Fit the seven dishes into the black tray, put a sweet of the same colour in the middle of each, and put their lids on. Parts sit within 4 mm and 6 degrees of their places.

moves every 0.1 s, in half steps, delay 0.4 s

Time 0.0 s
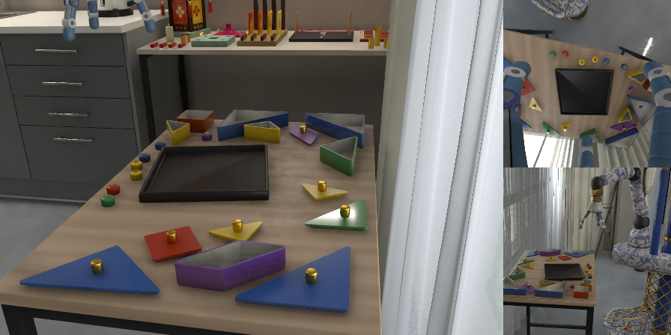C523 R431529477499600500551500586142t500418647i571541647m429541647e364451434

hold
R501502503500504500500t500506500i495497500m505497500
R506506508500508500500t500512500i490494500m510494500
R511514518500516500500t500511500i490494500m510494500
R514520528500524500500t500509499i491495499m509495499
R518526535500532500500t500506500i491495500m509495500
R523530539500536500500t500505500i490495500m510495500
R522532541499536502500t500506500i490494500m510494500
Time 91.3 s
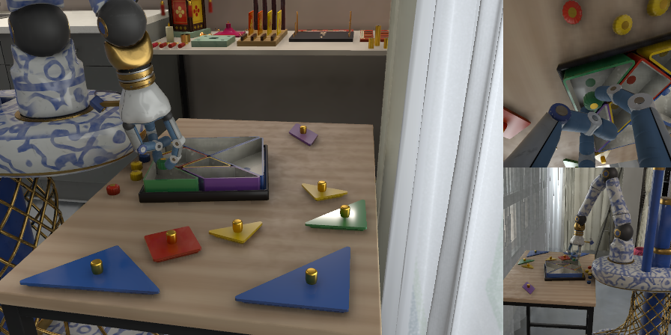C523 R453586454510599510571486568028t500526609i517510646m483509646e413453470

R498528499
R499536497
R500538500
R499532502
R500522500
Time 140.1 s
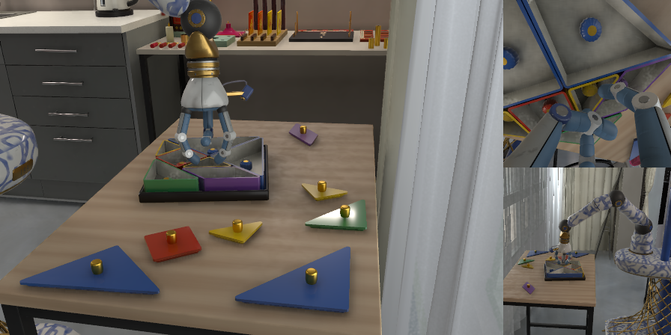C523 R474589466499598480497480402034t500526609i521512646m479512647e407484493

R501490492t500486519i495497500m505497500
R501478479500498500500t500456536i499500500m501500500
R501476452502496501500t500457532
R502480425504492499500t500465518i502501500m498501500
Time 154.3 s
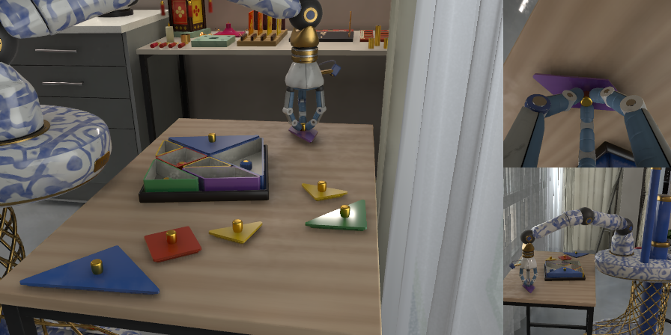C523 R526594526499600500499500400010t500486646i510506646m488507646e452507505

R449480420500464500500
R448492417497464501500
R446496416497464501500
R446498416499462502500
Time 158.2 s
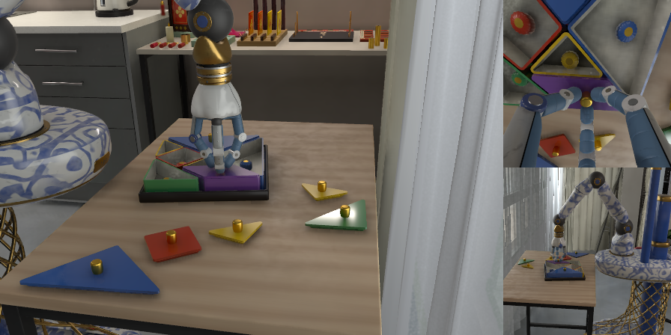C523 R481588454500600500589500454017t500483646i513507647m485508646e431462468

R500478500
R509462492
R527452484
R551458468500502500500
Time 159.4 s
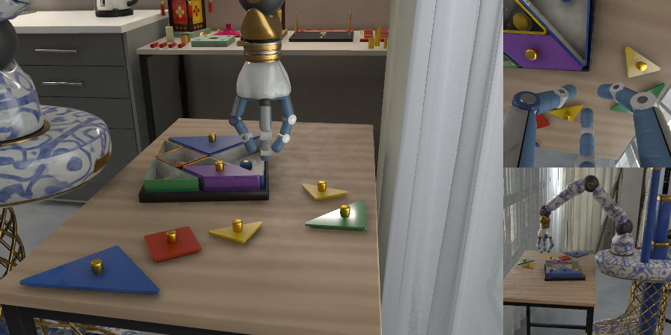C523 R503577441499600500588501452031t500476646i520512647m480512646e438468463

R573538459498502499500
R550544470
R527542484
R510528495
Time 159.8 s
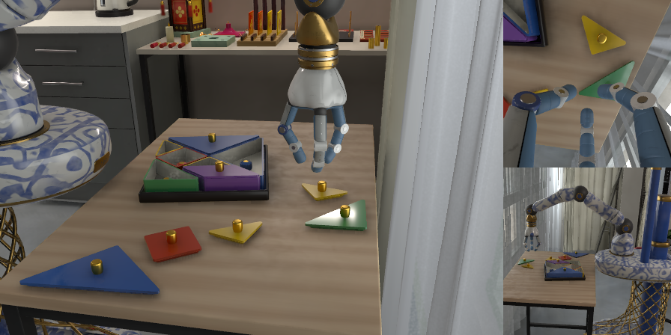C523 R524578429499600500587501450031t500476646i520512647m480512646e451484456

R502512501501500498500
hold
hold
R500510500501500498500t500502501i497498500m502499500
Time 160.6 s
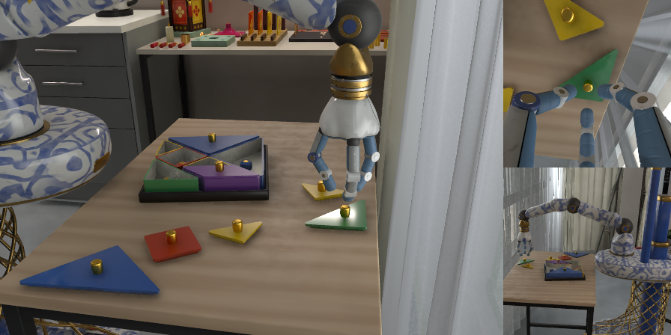C523 R533588424499600500586501450031t500476646i520512647m480512646e460502450

R500522500t500505500i495497500m504498500
Rt500505500i495497500m504498500
Rt500505500i495497500m504497500
Rt500501499i498499499m501499499
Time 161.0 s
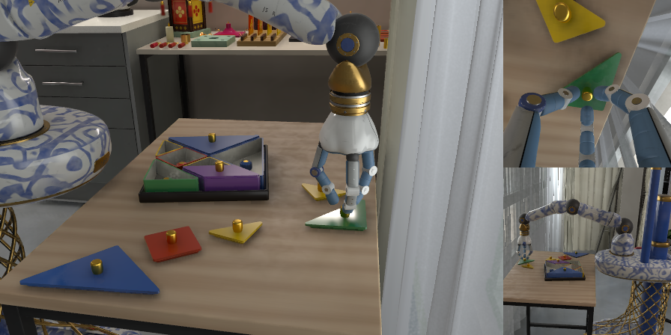C523 R533595424500600500586500450020t500482647i515509647m484509647e460504450

R500498500t500505497i492496495m507496496
R498486499500502500500t500510494i486492491m513492492
R496466501t500513493i483490489m517491490
R487440506500506500500i484491490
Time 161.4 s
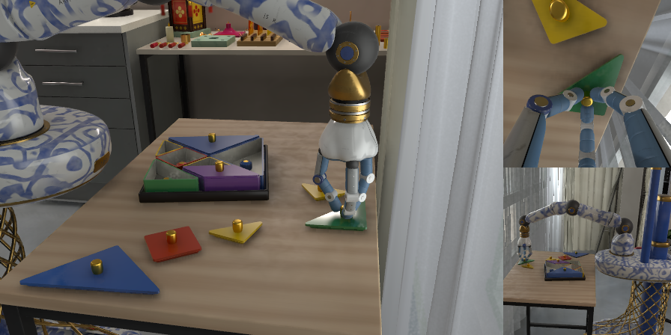C523 R533596424500600500586500450012t500487648i511507648m486508647e461506449

R475424511500512500500e477434524
R453426520500524500500
R436440527500534500500
R428462531499538502500
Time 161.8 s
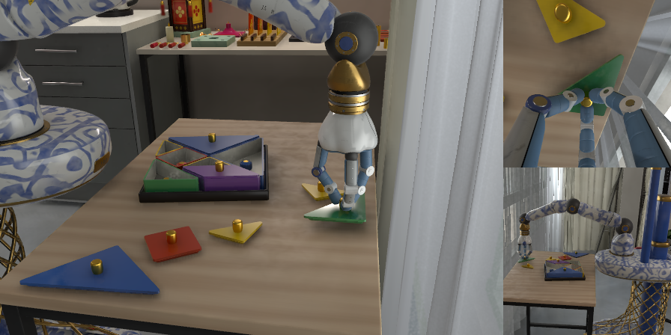C523 R532592424500600500586500448010t500487646i510506646m487507646e460503450

R426482532501540503500
R423494533501540503500
R423498533499540502500
R424500531499538502500
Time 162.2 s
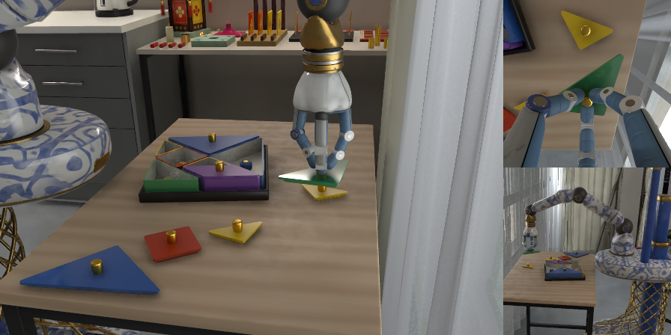C523 R522577429501600500574499433010t500488646i510506646m488507646e453486456

R426500532501538503500
R425500534501538503500
R425500534499540502500
R426500532499540502500
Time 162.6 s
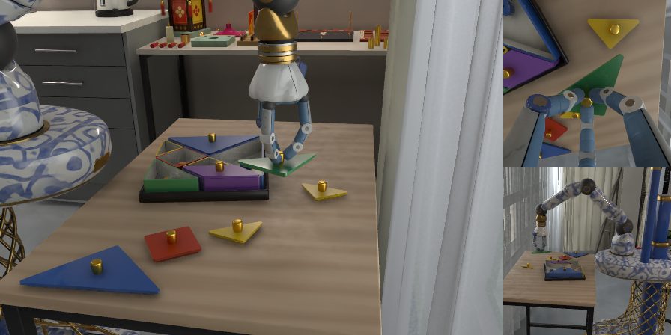C523 R505576436501600500551499414010t500488646i510506646m488507646e443472464

R426500532501538503500
R426500532501538503500
R424498531499540502500
R424500531499540502500
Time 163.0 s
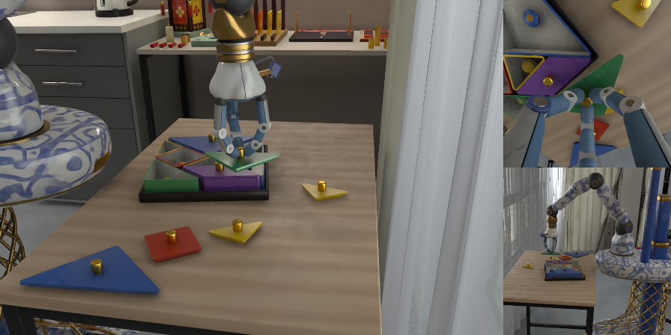C523 R489576442500600499524499403010t500488646i510506646m488507646e432463470

R426502532501538503500
R431504530501536503500
R438504528499532502500
R453506520500524500500
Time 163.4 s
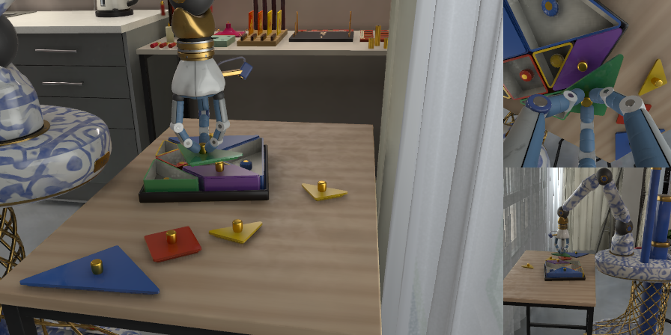C523 R472576449500600499494499400010t500488646i510506646m488507646e421457473

R470508513500516500500
R485506506501508503500
hold
hold
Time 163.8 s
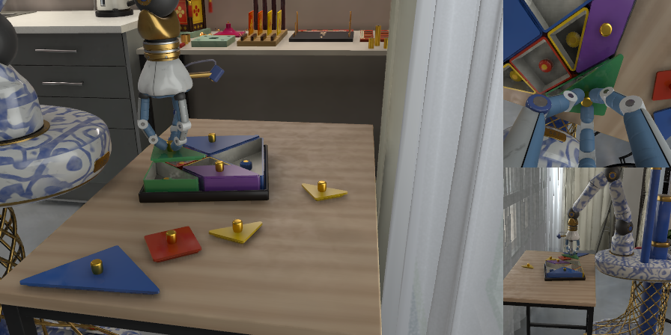C523 R458577455499600500470499405010t500488646i510506646m488507646e411452474

hold
R503512499498502499500e515506513
R503526499498504499500e526512517
R503532499
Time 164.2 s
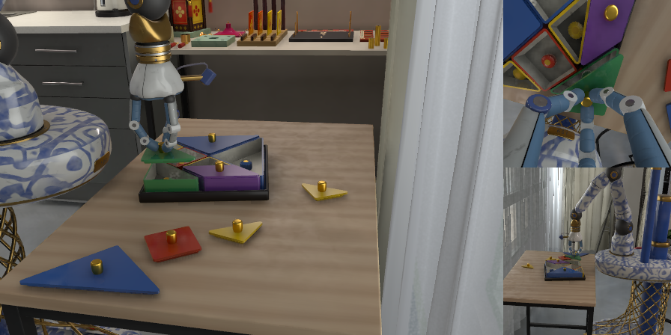C523 R455578456499600500464500407010t500488646i510506646m488507646e409451474

R503532499498502499500
R500526500
R500520500
hold
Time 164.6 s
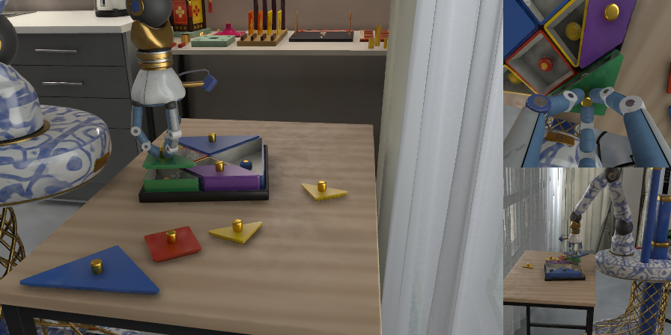C523 R456582456499600499463499407010t500488646i510506646m488507646e412453476

hold
R500500500
hold
Rt500509496i488494493m512493493
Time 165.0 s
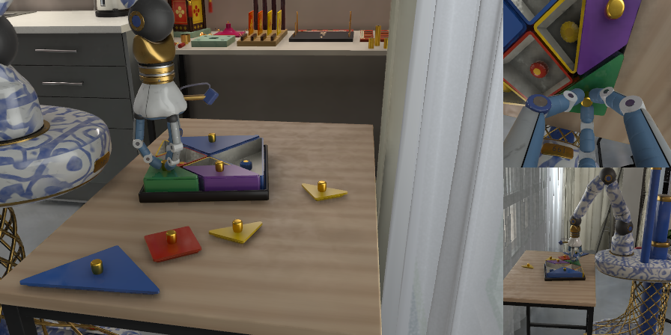C523 R456587456499600498462498407010t500488646i510506646m488507646e418455477

Rt500503499i496498498m504497498
Rt500499500i501500500m499500500
Rt500499500i501501500m499501500
Rt500498500i501501500m499501500
Rt500498500i502501500m498501500
Rt500494500i506504500m495503500
Rt500492500i509505500m493504500
Rt500493500m495503500
hold
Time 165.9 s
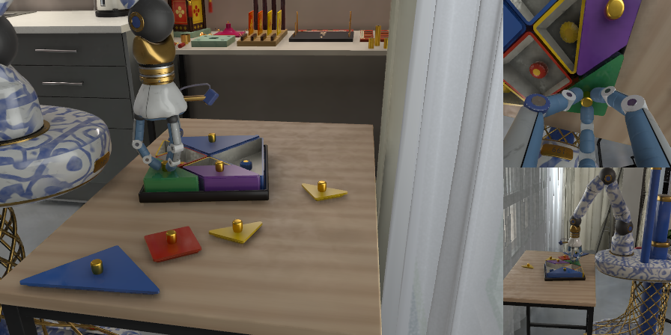C523 R456587456499600498462498407014t500485646i512507647m486508646e418456477

Ri502501500
hold
R500498500
R500486500
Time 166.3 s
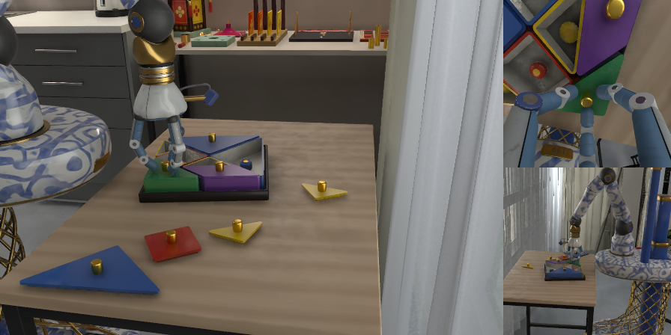C523 R456587456499600498462498407030t500477646i520511647m480512646e418456477

R501470496
R503456478500498500500
R507454454
R511468423500496500500
R516484402500492500500
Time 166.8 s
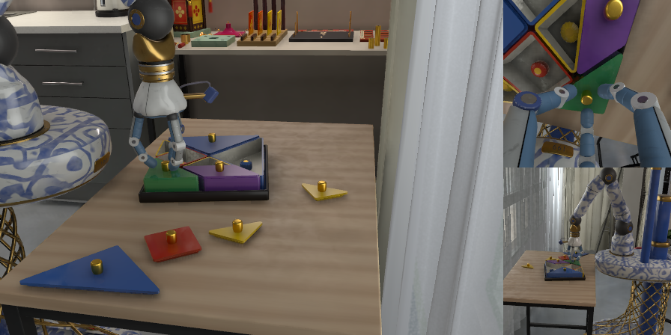C523 R456585456499600498462498407032t500477646i521512647m479512646e417455477

R519494394502492501500
R519498394500492500500
R517506394500492500500
R515516398500494500500
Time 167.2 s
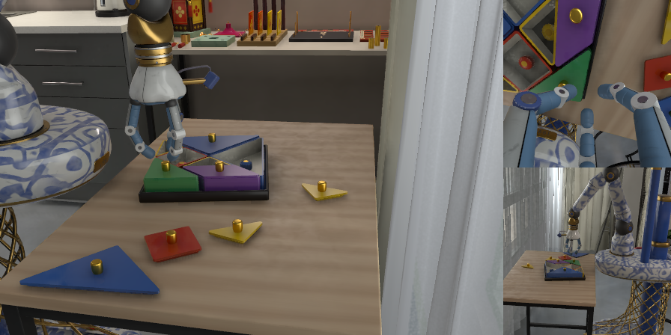C523 R458577444500600499465499406032t500477646i521512647m479512646e412452473

R515530412498494499500
R513540429498494499500
R508542456
R502534482
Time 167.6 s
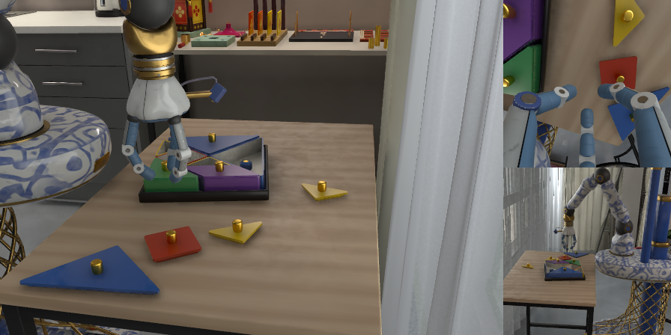C523 R462578421499600501471500404032t500477646i521512647m479512646e422457464

R499518496
R500506500
hold
hold
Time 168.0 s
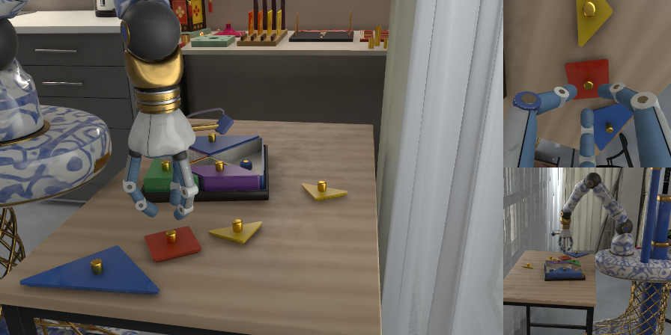C523 R464586408499600500474500404032t500477646i521512647m479512646e432464455

R500508500t500502500i497499500m502499500
R498520499501500498500t500505500i495497500m504498500
R497530501
R499534502t500505500i495497500m504498500
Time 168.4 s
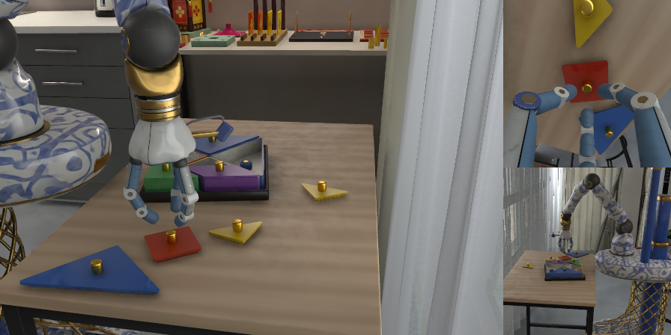C523 R464588408499600500474500404032t500477646i521512647m479512646e434465454

R500528500t500505500i495497500m504498500
R501520498i495497500m504498500
R500510500t500505500i495497500m504497500
Rt500505500i495497500m504497500
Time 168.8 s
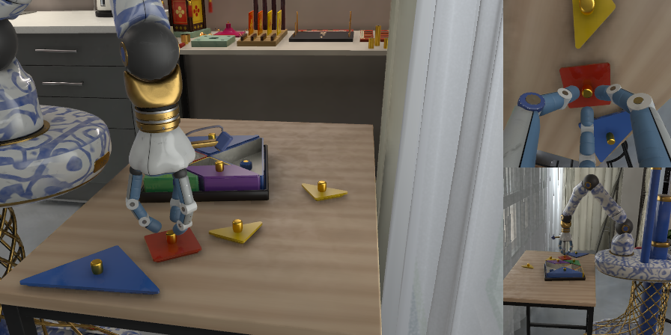C523 R464593408500600500474500404023t500481646i517510647m483510646e435467452

Rt500501500i499499500m502499500
R500498500t500504498i493496496m506496497
R499488502t500509495i487492492m512493493
R499470504t500513492i483490488m517491489
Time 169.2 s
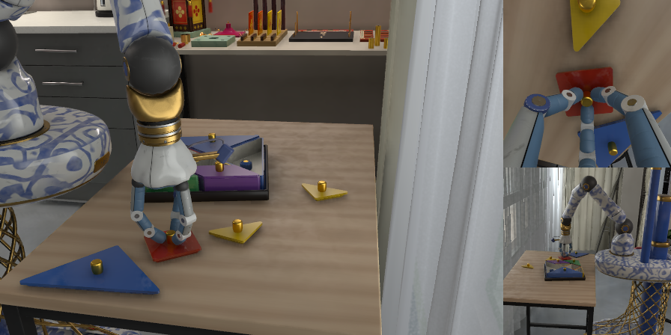C523 R464596408500600500474500404013t500486647i512507647m486508647e438469450

R499448510t500512493i484491489m516491490
R497432520500498500500i484491490
R496428543500492500500
R497434566500488500500
R497456585501486503500
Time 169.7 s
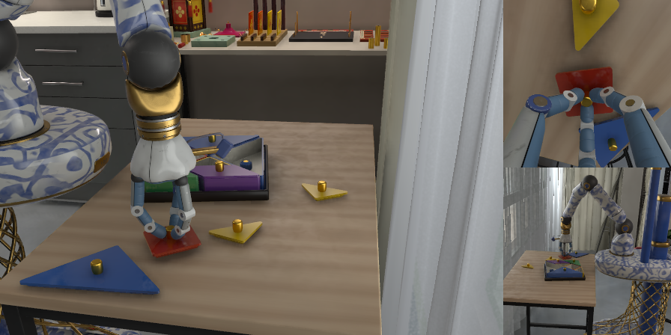C523 R464593408500600500474500404010t500487646i510506647m488507646e436467452

R497478598501486503500
R495492602502484501500
R495498602500484500500
R495500602500484500500
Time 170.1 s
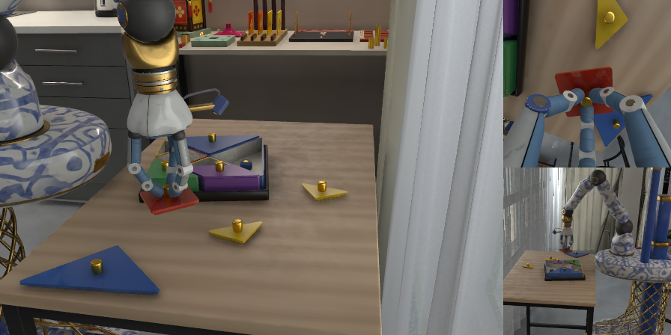C523 R464579417501600500478500402010t500487646i510506646m488507646e425458460

R495500602502482501500
R495500604502482501500
R495502602501484503500
R495502595502486501500
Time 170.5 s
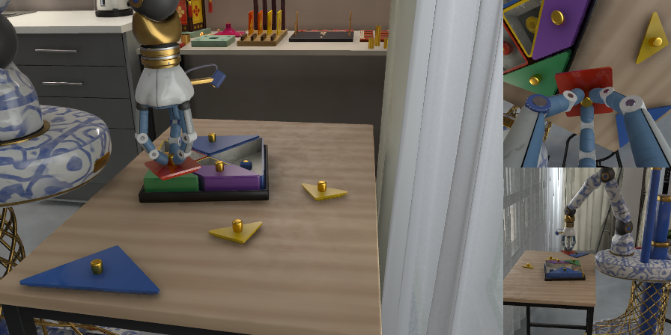C523 R463576436500600500488500401010t500487646i510506646m488507646e415453468

R496504581502488501500
R497506558502490501500
R499508535502494501500e504504520
R499506516e502502513
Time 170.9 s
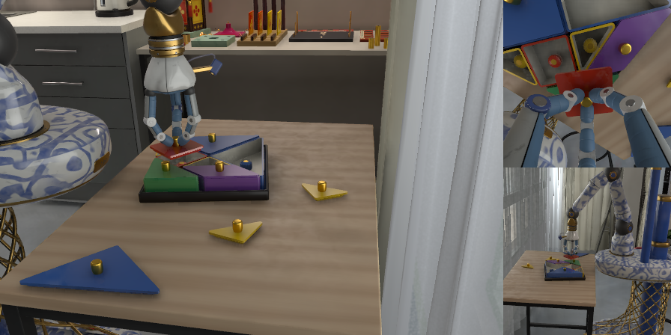C523 R461576461500600500503500400010t500487646i510506646m488507646e410452474

hold
hold
hold
R502512501498500499500
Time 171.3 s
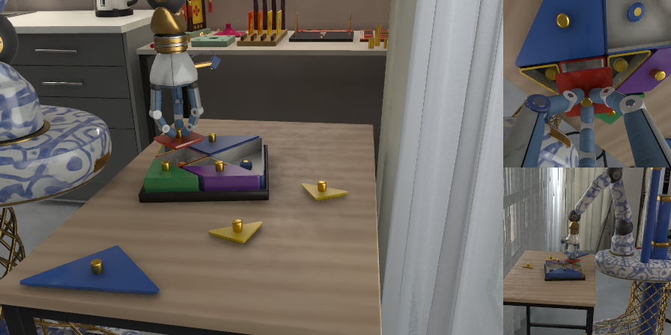C523 R460578474499600500510500400010t500487646i510506646m488507646e409452479

R503526499
R503534499497502501500
R501534498
R500528500
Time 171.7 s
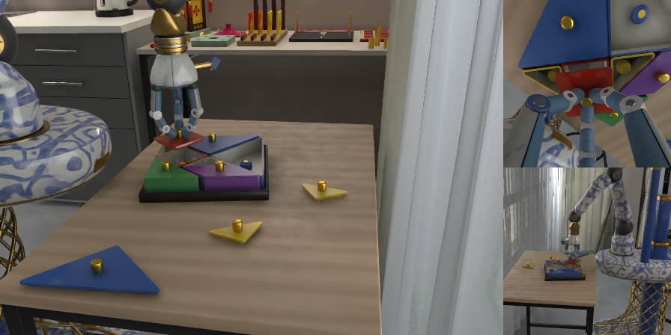C523 R460578474499600500510501400010t500487646i510506646m488507646e409452479

R500518500
R500508500
hold
R500500500
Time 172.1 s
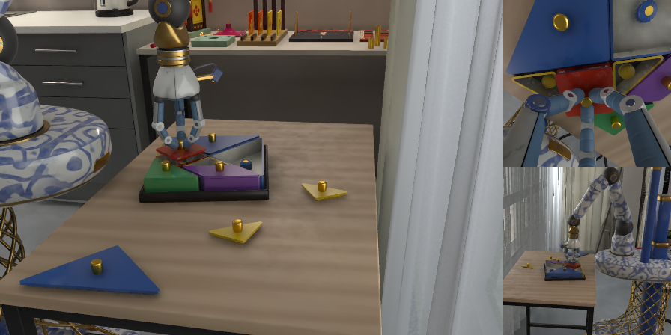C523 R461585474499600499509499400010t500487646i510506646m488507646e415455482

hold
Rt500508496i488494493m512493493
Rt500503499i496498498m504498498
Rt500499500i501500500m499500500
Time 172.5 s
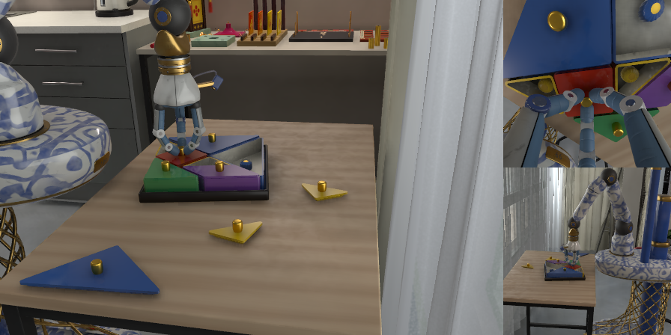C523 R461587474499600499509499400010t500487646i510506646m488507646e417456483

Rt500499500i501501500m499501500
Rt500498500i501501500m499501500
Rt500498500i502501500m498501500
Rt500494500i506504500m495503500
Rt500492500i509505500m493504500
Ri507504500m495503500
hold
R500498500
R500484500
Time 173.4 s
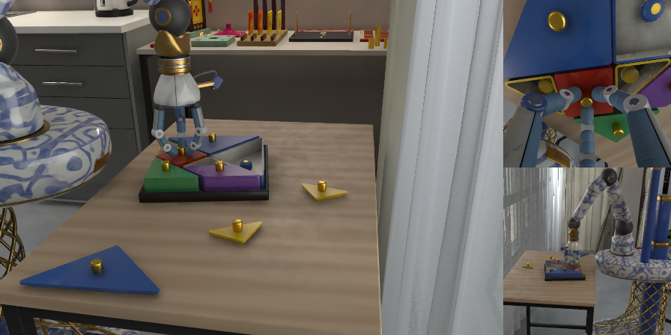C523 R461587474499600499509499400020t500482646i515508646m483510646e417456483

R499468496
R494456475
R487454451500502500500
R481466424
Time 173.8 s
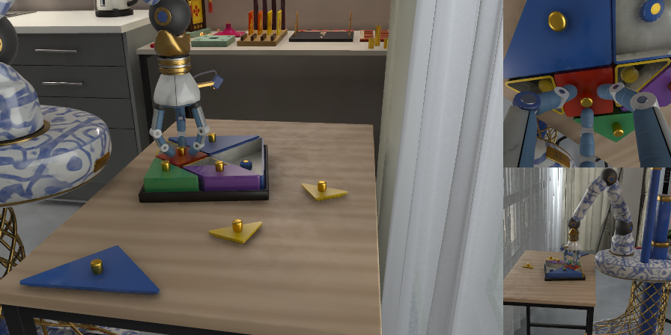C523 R461587474499600499509499400031t500477646i520512647m480512646e417456483

R476484401500504500500
R475496392
R474498390499504502500
R474500390497504501500
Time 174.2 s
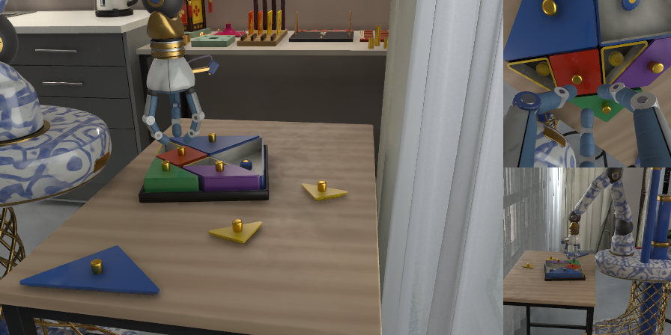C523 R459578467499600499508499400031t500477646i520512647m480512646e410452478

R473500392
R474500390498504499500
R476500391500504500500
R473502392
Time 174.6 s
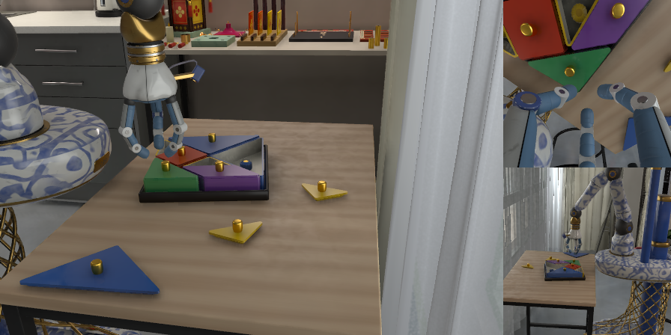C523 R454577444499600500505500400031t500477646i520512647m480512646e408451469

R473502392498504499500
R473506392
R476512395497504501500
R479528406
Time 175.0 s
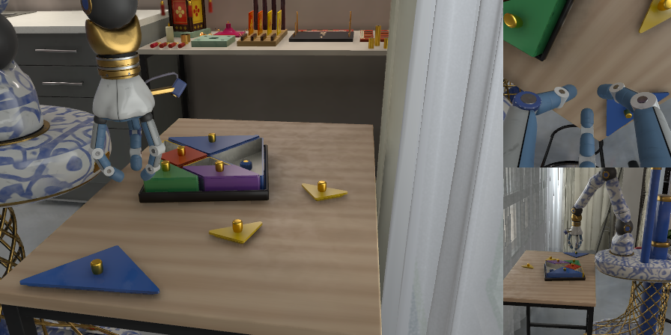C523 R448577421500600501503501400031t500477646i520512647m480512646e412452461

R482542427500502500500
R488544454
R494536479
R499520496
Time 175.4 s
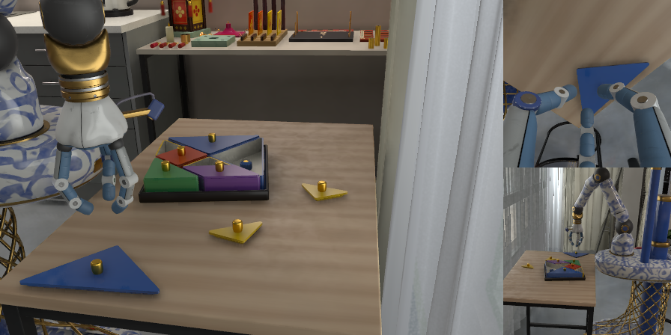C523 R443579398499600500500500400031t500477646i520512647m480512646e419456451

hold
R499500502
hold
hold
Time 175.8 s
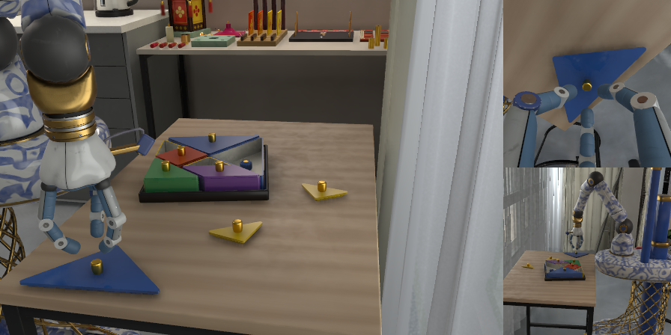C523 R441587390499600501500501400031t500477646i520512647m480512646e425463440

hold
R500508500t500504500i496498500m504498500
R499520502500502500500
R499530502t500504500i496498500m504498500
R500532500t500504500i496497500m504497500
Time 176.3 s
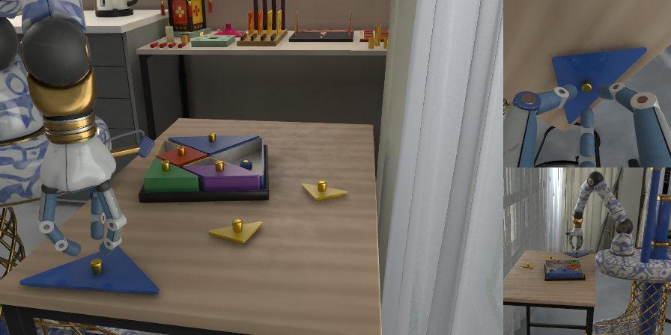C523 R441588390499600500500500400031t500477646i520512647m480512646e426463440

R500528500t500504500i496497500m504497500
R500520500t500504500i496497500m504497500
R500510500t500504500i495498500m505498500
Rt500504501i495498500m505498500
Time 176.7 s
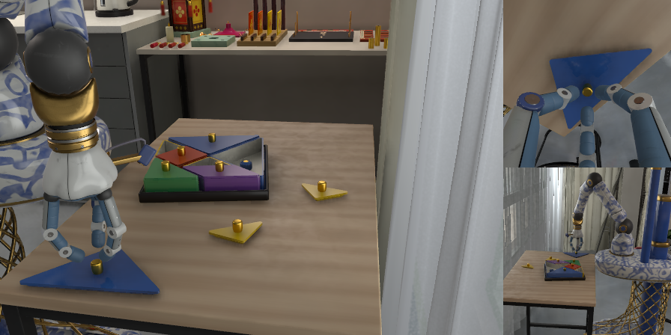C523 R441592390499600500499500400024t500480646i517510647m483510647e427465438

R500500500t500504501i499500500m501500500
R500498500t500502498i495497497m505497497
R502486501t500507495i489494493m511493493
R501466503498498499500t500511493i483490489m517490489
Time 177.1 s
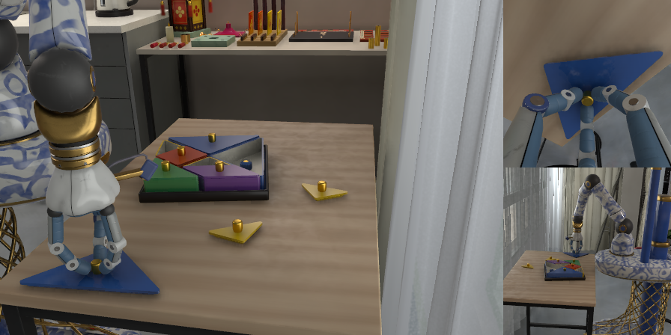C523 R441596390499600500499500400014t500485646i513507647m487507647e429467436

R506440513498494499500
R513424523500486500500
R526426542502476501500t500511494
R535442558502466501500
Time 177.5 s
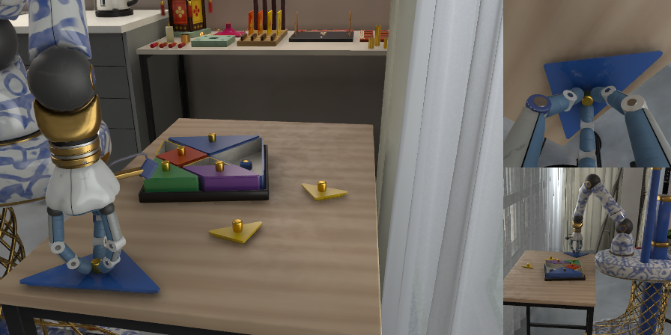C523 R441595390499600500499500400011t500486646i512506647m488506647e429466436

R541464566500462500500
R543482567500460500500
R543494567500460500500
R541498566502462501500
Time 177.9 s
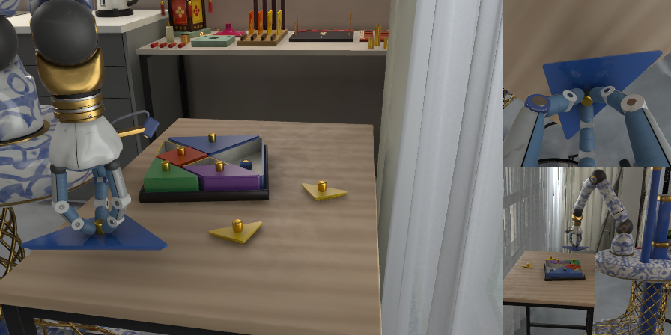C523 R444581395500600500510500400010t500487646i511506646m488506646e421459446

R542500565502462501500
R542500565500460500500
R543500567501460498500e506500527
R542498569503462499500
